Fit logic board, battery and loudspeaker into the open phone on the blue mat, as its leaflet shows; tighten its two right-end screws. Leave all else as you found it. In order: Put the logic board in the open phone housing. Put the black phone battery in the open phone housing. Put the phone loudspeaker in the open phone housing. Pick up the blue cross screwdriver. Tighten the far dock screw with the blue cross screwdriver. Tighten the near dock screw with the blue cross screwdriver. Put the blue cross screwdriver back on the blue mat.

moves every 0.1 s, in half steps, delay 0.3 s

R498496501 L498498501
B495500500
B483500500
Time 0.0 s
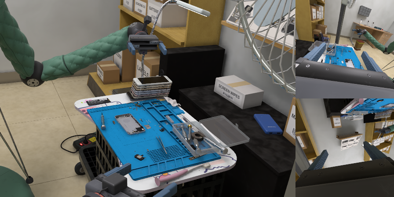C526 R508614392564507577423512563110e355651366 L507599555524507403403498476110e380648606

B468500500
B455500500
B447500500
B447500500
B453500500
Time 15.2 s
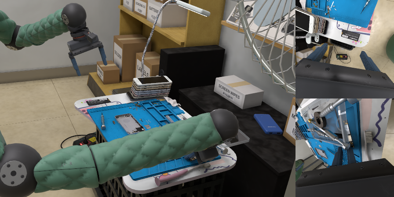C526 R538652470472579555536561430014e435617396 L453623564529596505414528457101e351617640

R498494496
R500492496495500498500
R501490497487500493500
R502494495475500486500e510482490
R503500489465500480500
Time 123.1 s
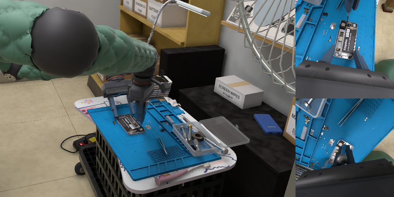C526 R502641501500600500458500409010e465543388 L488651525530574440410499455056e360642607

R496500497501572502500
R497500499500560500500
R497498499500544500500e500508504
R497496499500524500500
R497494499
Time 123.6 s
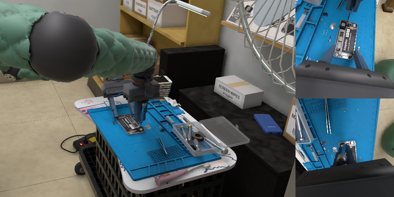C526 R502641500500600500413500452010e464544387 L488651525530574440410499455056e360642607

R499490498
R499488498
hold
hold
R500496500
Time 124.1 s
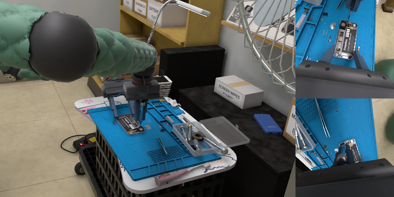C526 R501640500500600500404500471010e464544387 L488651525530574440410499455056e360642607

hold
hold
hold
R497498499500474500500
R500500500500446500500
R500500500500422500500e502498508
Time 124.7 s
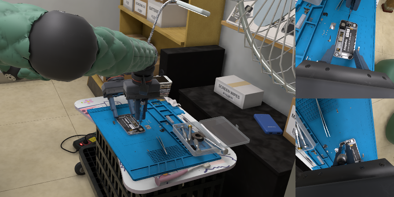C526 R502640500500600500404500470010e464543387 L488651525530574440410499455056e360642607

R500498500500404500500
R501496502500396500500e503498514
R501496502500394500500
R501496502502392499500e502498508
R498498501500394500500
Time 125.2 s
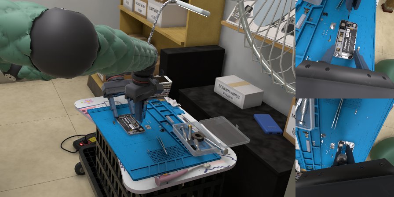C526 R502640501500600500442500419010e465542387 L488651525530574440410499455056e360642608

R499496503499392498500e503500514
R498496501499392498500
R498496501500390500500e502498508
R497498499500390500500
R498496501500392500500e502500508
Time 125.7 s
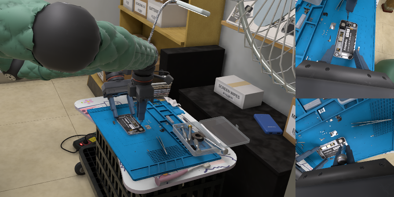C526 R502640502500600500538500407010e465540389 L488651525530574440410499455056e360642607

R496494502500394500500
R496496500500392500500e502502512
R495498498500394500500
R495498498502392499500e502500508
R495500498501390497500
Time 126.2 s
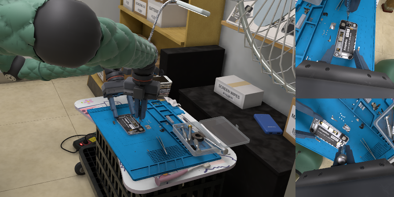C526 R501640502500600500599500483010e465539390 L488651525530574439410499455056e360642608

R497494499501390497500
R496494497500394500500e501504506
R497498495500390500500
R498498496500392500500e502500508
R498498496500392500500
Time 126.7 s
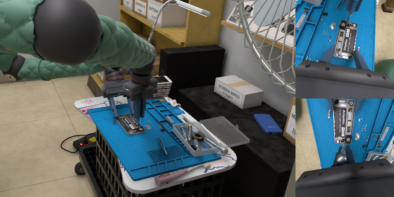C526 R501640502500600500567500575010e465538390 L488651525530574440410499455056e360642608

R498494496499390498500e502498508
R500498496499392498500
R501498497500394500500e501506506
R500502496500408500500
R501500497502428499500
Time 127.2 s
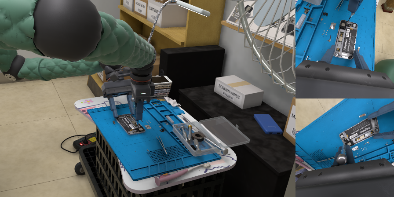C526 R500640501500600500472500596010e466536390 L488651525530574440410499455056e360642608

R499502498500458500500e501506506
R499502498500484500500
hold
R499500498
R497500499500514500500
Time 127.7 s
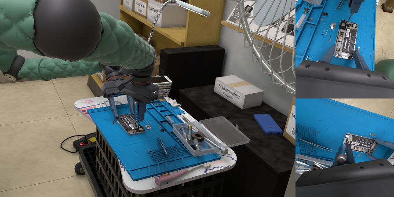C526 R501641501500600500420500560010e466536390 L488651525530574440410499455056e360642608

R497498499500532500500
R498498501500554500500
R498498501500572500500e500512504
R498498501500580500500e501504506
R498498501500582500500
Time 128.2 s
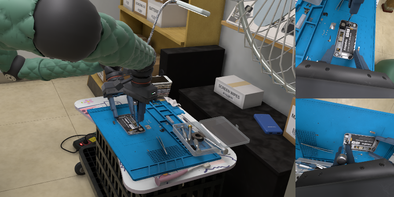C526 R500641501500600500431500572010e466536390 L488651525530574440410499455056e360642608

R498498501500584500500
R498498501500584500500e500510504
R500498500500584500500
R500498500500582500500
R498498501500582500500e500510504
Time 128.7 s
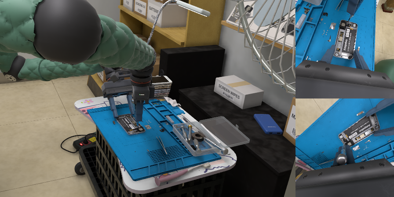C526 R500641501500600500499500600010e466537390 L488651525530574440411499455056e360643608

R498498501500580500500
R500498500500568500500
R500498500500552500500e500510504
R500498500502528499500
R500498500502510499500
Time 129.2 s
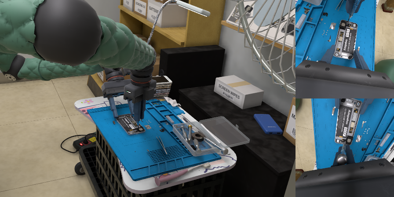C526 R501641502500600500568500573010e466538390 L488651525530574440410499455056e360642608

hold
R499498498500500500500
hold
R497498499500512500500
R498498501500530500500
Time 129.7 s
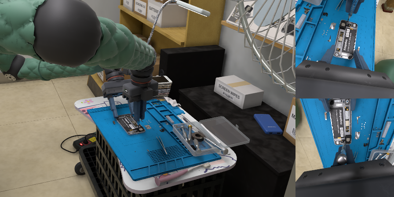C526 R501641502500600500581500559010e465538390 L488651525530574440410499455056e360642607

R500498500500550500500e501508506
R502498499501566502500
R502498499501576502500
R500498500500578500500e500510504
R499498498500578500500
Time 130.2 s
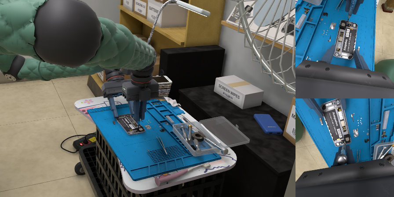C526 R501641502500600500594500535010e465539390 L488651525530574440411499455056e360642608

R501498497500574500500
R501498497500576500500e499512503
R501498497500576500500
R501498497500576500500e500508504
R501498497500576500500
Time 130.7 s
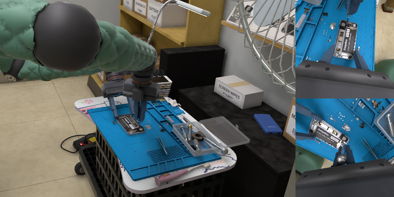C526 R501641502500600500593500464010e465541389 L488651525530574440410499455056e360643608

R501498497500576500500
R501498497500578500500e499514503
R501498497502576499500
R500498496502578499500e500512504
R498498496500576500500
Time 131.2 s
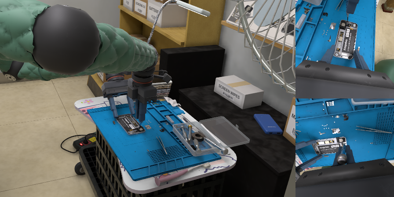C526 R502641502500600500546500411010e465542389 L488651525530574439410499455056e360642607

R498498496500578500500e500512504
R498498496500576500500
R498498496501576502500e500514504
R498500496501578502500
R498500496500576500500
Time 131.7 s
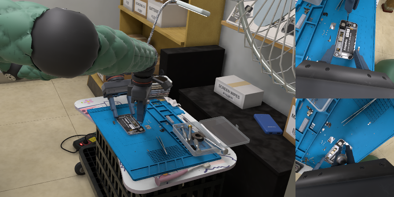C526 R502641501501600500476500403010e465543388 L488651525530574440410499455056e360642607

R496500497500576500500e499512503
R496500497500576500500
R497500499500566500500
R497498499500548500500
R497496499500526500500
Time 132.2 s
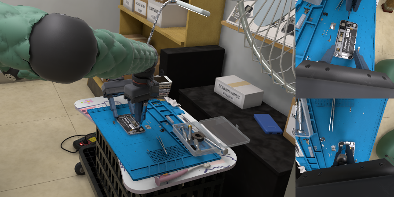C526 R502641500500600500418500443010e464545387 L488651525530574440410499455056e360642607

R497492499
R498490501e503496510
R500488500
hold
hold
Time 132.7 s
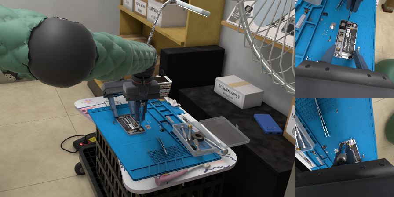C526 R501641500500600500405500470010e464546386 L488651525530574440410499455056e360642607

R497496499
hold
hold
R500498500500478500500
R502500499500452500500
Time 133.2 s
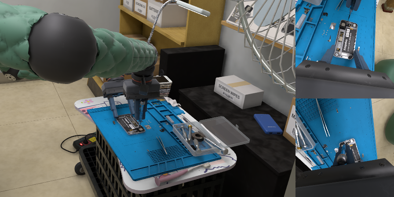C526 R501640500500600500405500470010e464544386 L488651525530574440410499455056e360642607

R502500499500424500500e502498508
R502496499499402498500
R501494502499396498500
R501498502500396500500e503502514
R501502502500410500500
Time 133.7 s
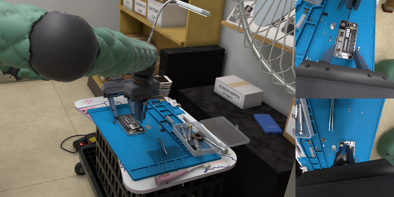C526 R502640501500600500427500432010e464544387 L488651525530574440410499455056e360642607

R500502500500432500500
R497502499500462500500
R499500498
R499500498e501506506
R499500498e502502508
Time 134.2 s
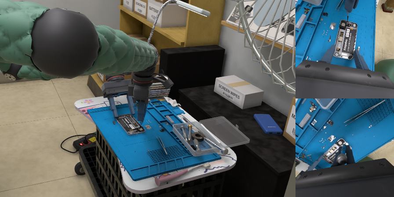C526 R502641501500600500496500400010e465543388 L488651525530574440410499455056e360642607

hold
hold
hold
hold
R499500498500516500500
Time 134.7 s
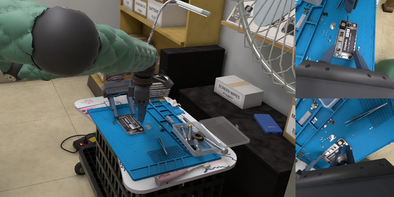C526 R502641501500600500498500400010e465542389 L488651525530574440410499455056e360642608

R499500498500536500500
R498500496500558500500
R498500496502576499500e499516503
R498500496502586499500
R496500497500586500500e499512503
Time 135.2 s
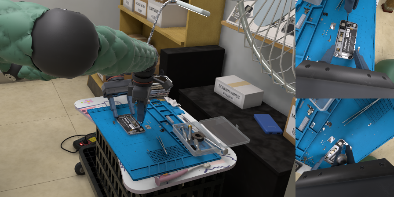C526 R502641501500600500481500402010e465543388 L488651525530574440410499455056e360642607

R496500497500584500500
R496500497500580500500e499514503
R496500497501566502500
R496500497500548500500
R497496499500526500500
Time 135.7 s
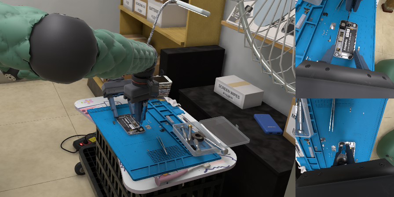C526 R502641501501600500417500443010e464545387 L488651525530574439410499455056e360642607

R497492499
R498490501
R500488500
hold
hold
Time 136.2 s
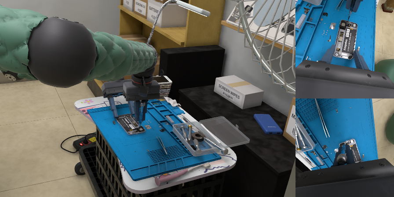C526 R501641500500600500404500470010e464546386 L488651525530574440410499455056e360642607

R497498499
hold
R496498497500496500500
R484500491500476500500e500500500
R472500486500450500500e499496494
R481498490500422500500e499494494
R493498495500402500500e502498508
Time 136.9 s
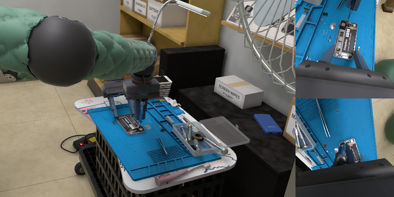C526 R501640500500600500405500469010e464546386 L488651525530574440410499455056e360642608

R500496500500394500500e503496510
R501496502500394500500
R501498502499394498500e503498510
R499496503499392498500
R499496503500392500500e503494510
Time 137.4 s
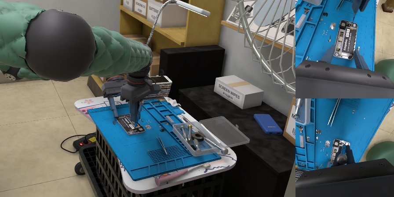C526 R498640499500600500451500413010e464542385 L488651525530574440410500455056e360642607

R498496501500392500500
R498496501500392500500e502496508
R496496502500392500500
R496496502500392500500e502498508
R496498500499394498500
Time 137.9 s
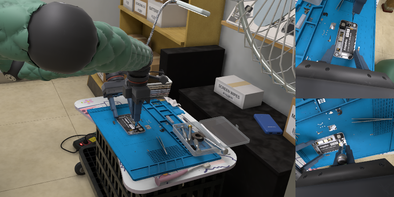C526 R498640499500600500547500412010e464540386 L488651525530574440410499455056e360642608

R496496500499392498500e501502506
R496496500500392500500e501502506
R497496499500392500500e502496508
R496498497500390500500
R496496497500392500500e502498508
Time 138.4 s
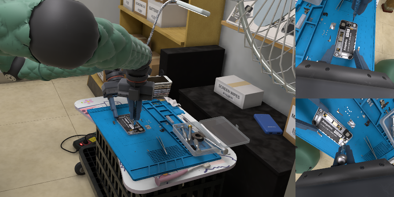C526 R497640500500600500600500493010e465538387 L488651525530574440410499455056e360642608

R496496497500392500500
R496496497502392499500e501502506
R497498495502394499500 Le504502495
R499496494499392498500e501498502
R498498496499394498500 Le506506494
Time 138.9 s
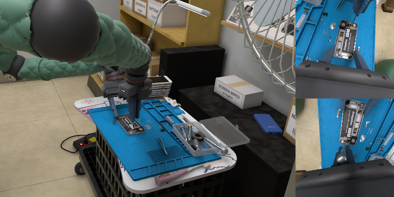C526 R497640500500600500558500581010e465536388 L488651525530574440410499455056e360642607

R499496498500390500500
R501498497500394500500
R500504496500408500500
R501500497500428500500e502504508
R499500498500458500500
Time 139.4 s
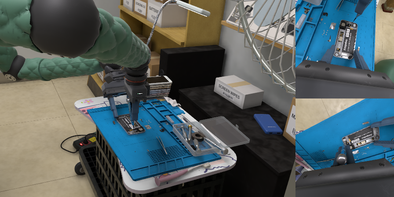C526 R497639499500600500463500593010e465533388 L488651525530574440410499455056e360642607

R497500499
R499502498500498500500
R499502498
R499500498500514500500
R497500499502532499500
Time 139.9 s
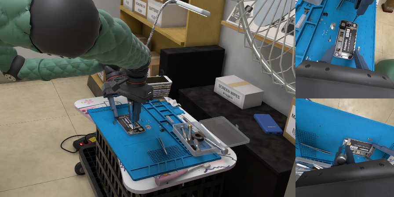C526 R496641499500600500420500560010e465534388 L488651525530574439410499455056e360642607

R497500499500554500500
R498498501500572500500e501510506
R498498501500580500500
R498498501500584500500e501510506
R498498501500584500500
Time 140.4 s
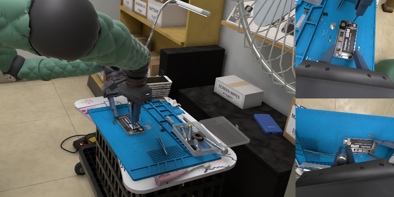C526 R496641499500600500436500577010e465535387 L488651525530574440410500455056e360642607

R499498503500584500500e501510506
R499498503500582500500
R501498502502582499500e501512506
R500498500502582499500
R500498500500582500500
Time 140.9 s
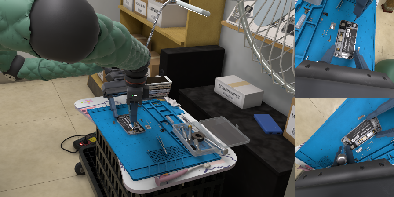C526 R496641499500600500508500600010e465536388 L488651525530574440411499455056e360642607

R500500500500582500500e501512506
R503500501500584500500
R502498499500584500500
R502498499500582500500e500512504
R500500500500568500500
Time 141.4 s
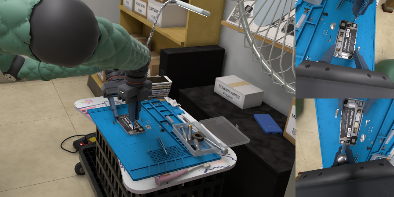C526 R497641500500600500575500566010e465537387 L488651525530574440411499455056e360642607

R500498500500550500500
R500498500502530499500
hold
hold
R497498499
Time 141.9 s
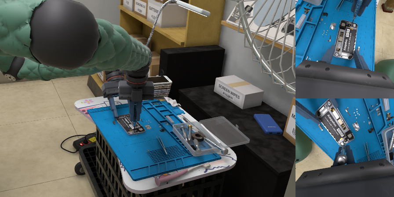C526 R497641500500600499600500505010e465539387 L488651525530574440411499455056e360642607

R497498499500500500500
R497500499501512502500e501506506
R499500498501530502500
R499500498500550500500
R499500498500564500500e501510506
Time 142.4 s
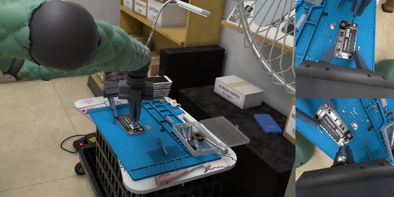C526 R497641500501600500600499500010e465539387 L488651525530574440411499455056e360642607

R499500498501574502500
R501500497501578502500
R501500497500574500500e500514504
R500500496500576500500
R498500496500578500500
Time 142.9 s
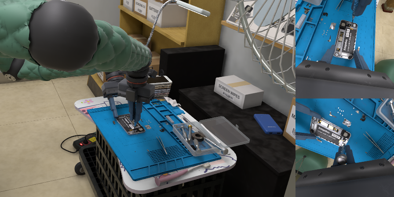C526 R498641500500600500588500453010e465540387 L488651525530574439410499455056e360642607

R498500496500576500500e500512504
R498500496499574503500
R498500496499576503500
R498500496500578500500e500512504
R498498496500576500500
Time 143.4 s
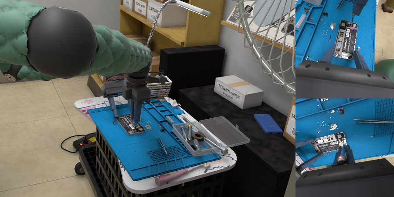C526 R498641500501600500537500407010e464542386 L488651525530574440410499455056e360642607

R500498496500574500500
R500498496500576500500e499518503
R498498496500574500500
R498498496499576498500e499514503
R498498496499576498500
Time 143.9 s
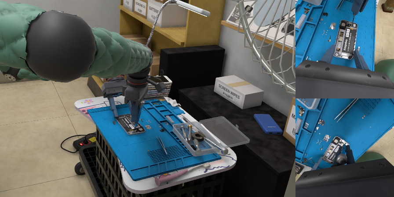C526 R498641499500600500467500406010e464544385 L488651525530574439410499455056e360642607

R496500497500574500500e499512503
R497500499502564499500
R498498501502548499500
R500496500502526499500
R500492500500510500500
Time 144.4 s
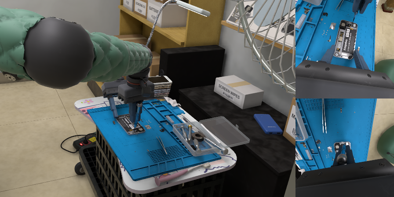C526 R497641498500600500414500450010e463546384 L488651525530574440410499455056e360642607

R500490500500502500500
R498488501
hold
hold
hold
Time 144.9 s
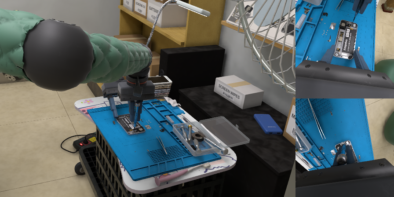C526 R497640499500600500404500471010e463546383 L488651525530574440411499455056e360642607

R501500497500474500500e503500510
R502502499500446500500
R503500501500422500500
R500498500500402500500e503496510
R500496500500394500500
